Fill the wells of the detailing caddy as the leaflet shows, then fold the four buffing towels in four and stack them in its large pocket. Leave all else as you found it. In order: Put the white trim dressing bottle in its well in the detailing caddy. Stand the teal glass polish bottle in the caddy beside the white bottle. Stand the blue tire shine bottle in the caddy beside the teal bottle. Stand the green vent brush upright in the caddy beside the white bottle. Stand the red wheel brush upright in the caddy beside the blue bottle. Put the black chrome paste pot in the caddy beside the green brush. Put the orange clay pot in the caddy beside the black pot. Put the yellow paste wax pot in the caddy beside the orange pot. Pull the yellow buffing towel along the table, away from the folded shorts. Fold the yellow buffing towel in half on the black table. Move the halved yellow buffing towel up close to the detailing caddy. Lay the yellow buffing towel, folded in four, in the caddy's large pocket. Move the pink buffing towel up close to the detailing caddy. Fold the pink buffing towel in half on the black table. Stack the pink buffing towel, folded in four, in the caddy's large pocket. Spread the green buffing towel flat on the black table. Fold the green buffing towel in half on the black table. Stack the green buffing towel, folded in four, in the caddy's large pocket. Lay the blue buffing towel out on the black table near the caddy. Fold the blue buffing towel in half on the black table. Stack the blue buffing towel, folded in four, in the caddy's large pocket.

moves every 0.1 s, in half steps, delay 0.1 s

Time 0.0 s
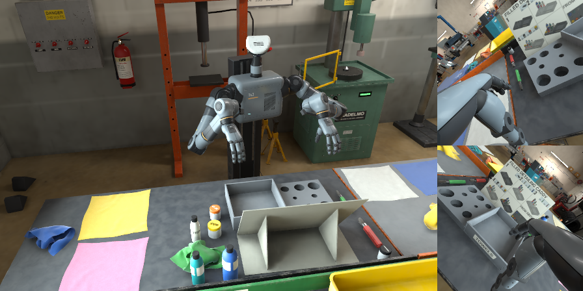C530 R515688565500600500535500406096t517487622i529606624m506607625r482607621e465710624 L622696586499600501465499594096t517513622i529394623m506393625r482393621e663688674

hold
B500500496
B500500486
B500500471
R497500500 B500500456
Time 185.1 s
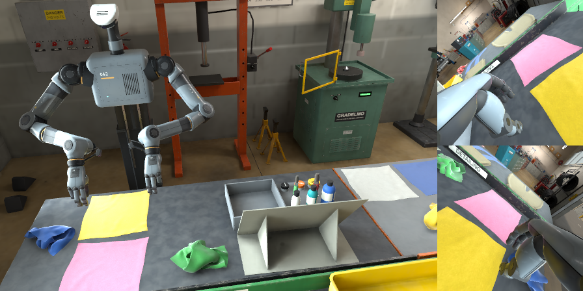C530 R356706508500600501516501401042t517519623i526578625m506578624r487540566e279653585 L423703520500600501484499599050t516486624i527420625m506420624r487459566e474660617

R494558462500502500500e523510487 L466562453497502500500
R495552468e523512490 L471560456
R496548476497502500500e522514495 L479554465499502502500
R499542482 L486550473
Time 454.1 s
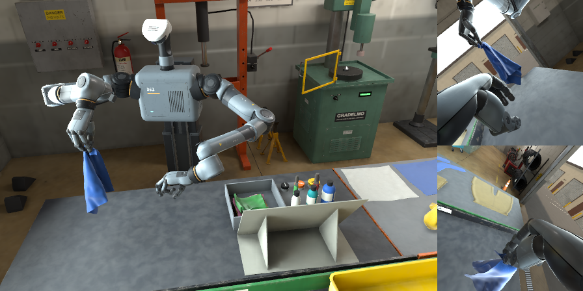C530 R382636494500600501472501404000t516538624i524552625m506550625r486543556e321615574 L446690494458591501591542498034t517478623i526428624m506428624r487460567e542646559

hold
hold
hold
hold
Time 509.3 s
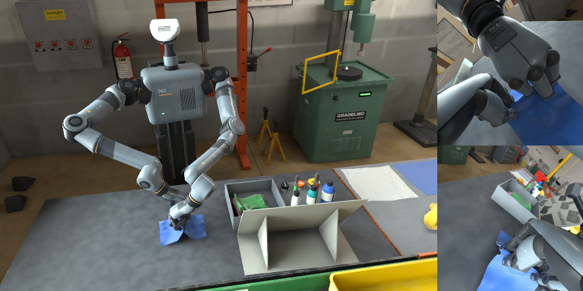C530 R453722508500600500599500512000t516535625i524552625m506551626r486542556e355635532 L456722486500600500599500513000t516463624i524447625m506448624r486457556e510659567

R502460507 L503460502500498500500
R501460506 L502458504
R502460507501498498500 L505460507
R504458508 L505458507
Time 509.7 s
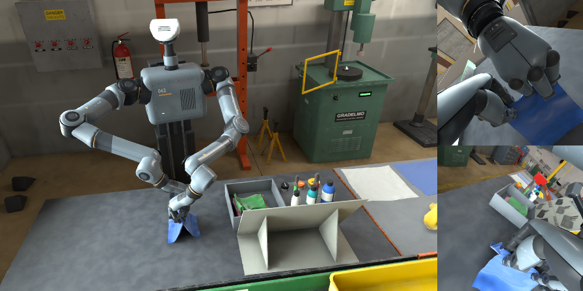C530 R453713509500600500599500513000t516535625i524552625m506551626r486542556e353630532 L456713487500600500599500513000t516463624i524447625m506448624r486457556e515659568

R504458508 L505458507
R504460511 L507460508
R505462509 L507462508
R505466509 L507464508
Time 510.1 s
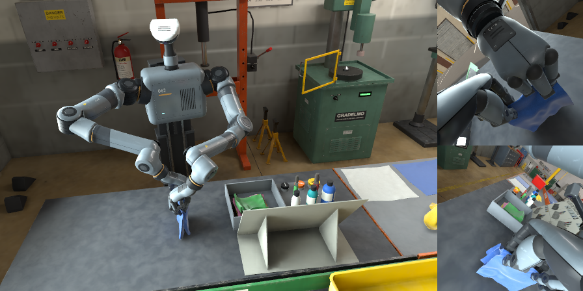C530 R454704511501600500599499514000t516535625i524552625m506551626r486542556e351626533 L458704488500600500599500514000t516463624i524447625m506448624r486457556e519658569

R504474508 L506472505
R502482507 L503482502
R500492503
L501498498
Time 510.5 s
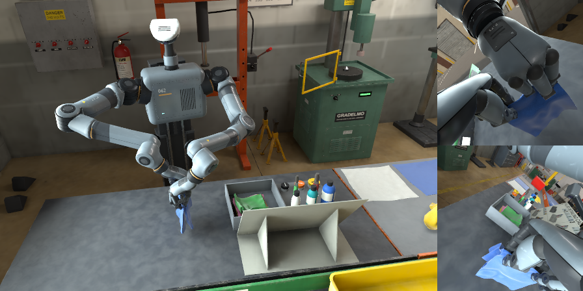C530 R455699512500600500599500514000t516535625i524552625m506551626r486542556e351624533 L458699489500600500599500513000t517463624i524447625m506448624r486457556e522657569

hold
hold
hold
hold
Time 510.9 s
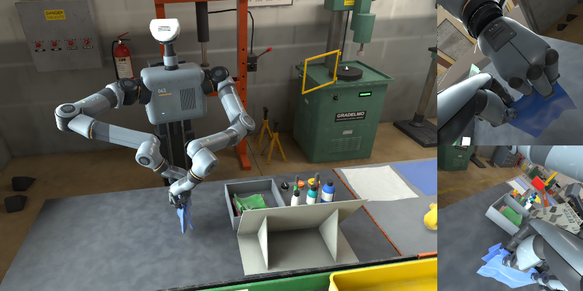C530 R455699512500600500599500514000t516535625i524552625m506551626r486542556e351624533 L458699489500600500599500513000t516463624i524447625m506448624r486457556e522657569

hold
hold
hold
hold
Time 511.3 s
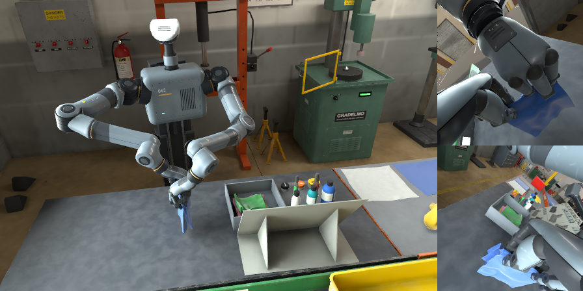C530 R455699512500600500599500514000t516535625i524552625m506551626r486542556e351624533 L458699489500600500599500513000t516463624i524447625m506448624r486457556e522657569

hold
hold
hold
hold
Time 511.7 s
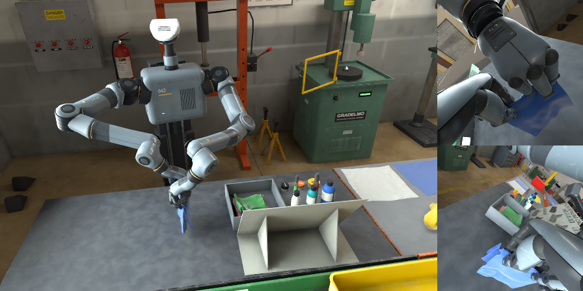C530 R455699512500600500599500514000t516535625i524552625m506551626r486542556e351624533 L458699489500600500599500513000t516463624i524447625m506448624r486457556e522657569

hold
hold
hold
hold
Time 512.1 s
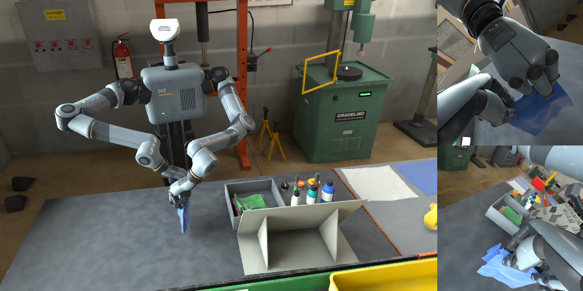C530 R455699512500600500599500514000t516535625i524552625m506551626r486542556e351624533 L458699489500600500599500513000t516463624i524447625m506448624r486457556e522657569

R505494507 L505494504
R509486515 L510486510
R517474524 L518474522
R522464533e507482495 L523464532
R526458538 L528458535
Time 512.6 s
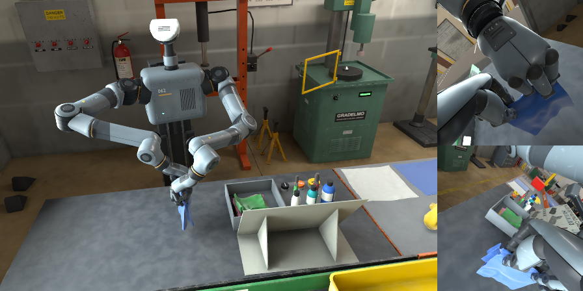C530 R457696514500600500599500514000t516535625i524552625m506551626r486542556e351623533 L460696492500600500599500513000t516463624i524447625m506448624r486457556e525657571

R528458538 L530458537
R534460537 L534460535
R539462534500500503500 L541464532
R549470529499500504500 L550470527500500503500
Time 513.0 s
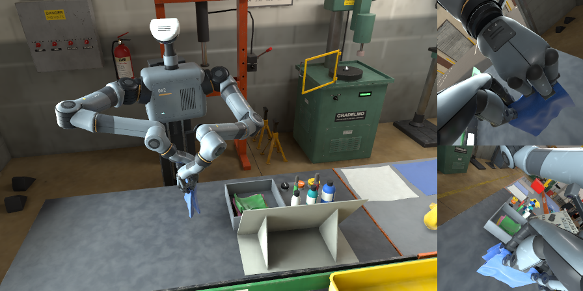C530 R463687522500600500599500514000t516535625i524552625m506551626r486542556e353620531 L466687500500600500599500514000t516463624i524447625m506448624r486457556e533657576

R557476525499500504500 L558478523501500506500e542496531
R563486520501500506500 L566486517499500507500
R568492514499500507500 L570492512499500507500
R570496512499500507500e581500472 L569496509499500507500
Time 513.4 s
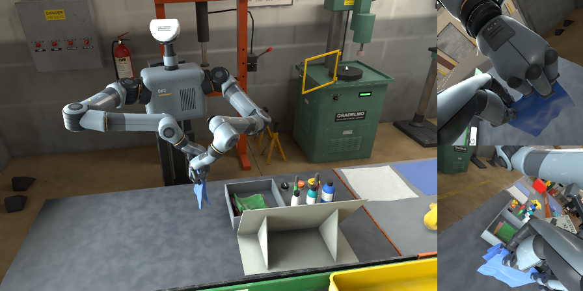C530 R475681527496600500599504514000t516535625i524552625m506551626r486542556e364621526 L478682505496600499599504514000t517463624i524447626m506448624r486457556e542657583

R570496512498500506500 L569498509499500507500
R568498511498500506500 L569498509499500507500
R568498511499500507500 L569498509499500507500
R564500510499500507500 L565500508501500508500
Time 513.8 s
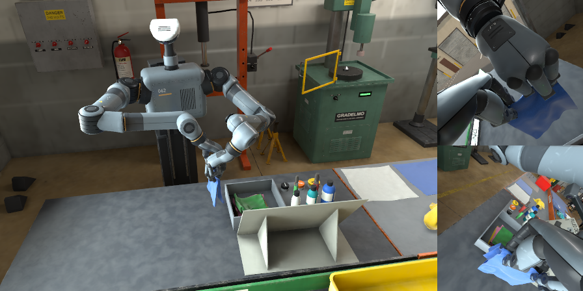C530 R490681530491600498599509514000t516535625i524552625m506551626r486542556e381621520 L493681507491600498599510514000t516463624i524447625m506448624r486457556e548657590

R559502509498500509500 L561504507500500510500
R555506508498500512500 L555506505498502512500
R549508509498500512500 L550508504498500512500
R542510508498500512500 L543510504498500512500
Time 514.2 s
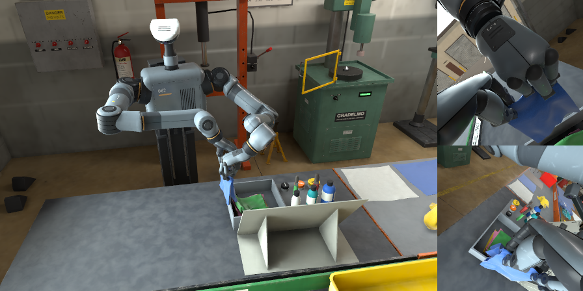C530 R503681531483599498598517514000t516535625i524552625m506551626r486542556e398621520 L506682509483599498598517514000t517463624i524447626m506448624r486457556e551657595

R538512507498502512500 L539512506498500512500
R536512506498500512500 L536510503497500513500
R532512505498500512500e553492514 L533510503497500513500
R525508504498500509500 L524508502500500510500
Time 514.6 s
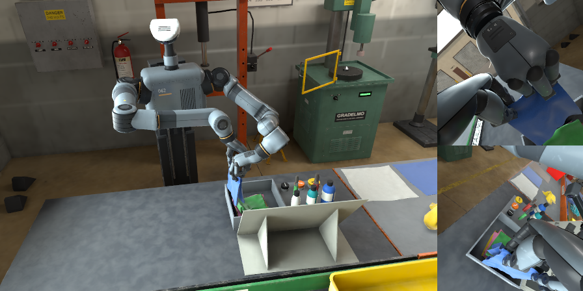C530 R511683533474596497596526513000t516535625i524552625m506551626r486542556e412621522 L514684510474597496596526513000t517463624i524446626m506448624r486457556e552658598

R515506504498500506500 L516506500501500506500
L507502498
hold
hold
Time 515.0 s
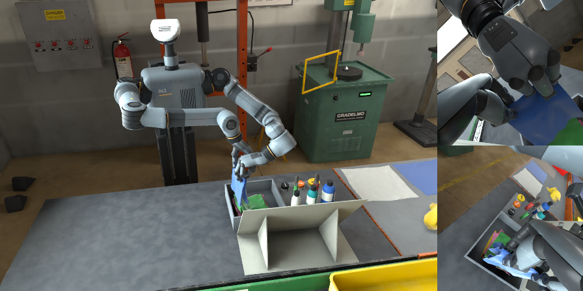C530 R515685533469595495594531513000t516535625i524552625m506551626r486542556e418619524 L518685511469595496594531513000t517463624i524446626m506448624r486457556e552659599

hold
L501500498
hold
hold
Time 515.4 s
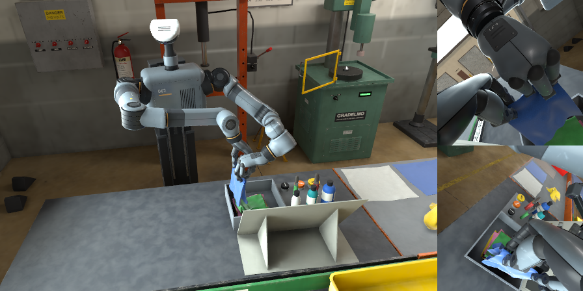C530 R514685533469595495594531513000t516535625i524552625m506551626r486542556e418619524 L518685511469595496594531513000t517463624i524446626m506448624r486457556e552659599

hold
hold
hold
hold
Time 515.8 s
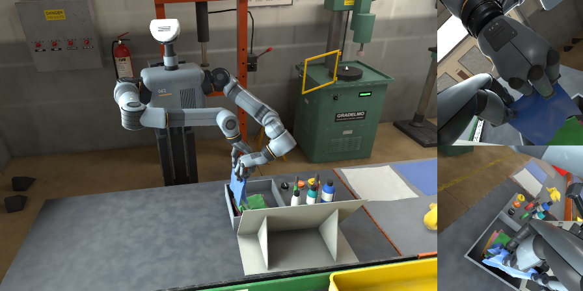C530 R514685533469595495594531513000t516535625i524552625m506551626r486542556e418619524 L518685511470595496594531513000t517463624i524446626m506448624r486457556e552659599

hold
hold
hold
hold
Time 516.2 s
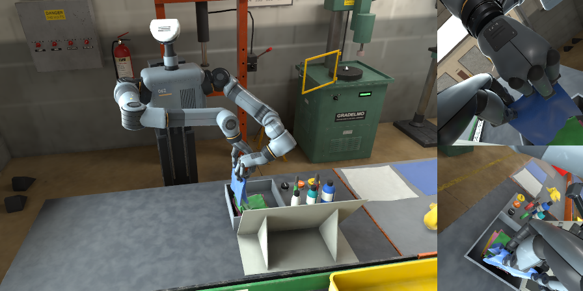C530 R514685533469595495594531513000t516535625i524552625m506551626r486542556e418619524 L518685511469595496594531513000t517463624i524446626m506448624r486457556e552659599

hold
hold
hold
hold
